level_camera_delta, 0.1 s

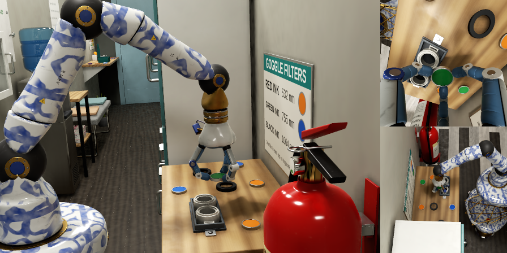R 53 383 999, 1 100 -1, 100 -1 4, 40, tips 0 -31 133, 23 13 132, -23 13 132. Camera 461, -1 24 97, 100 5 0

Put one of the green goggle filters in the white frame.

R469501492500500501485t500502499i496498498m504497498
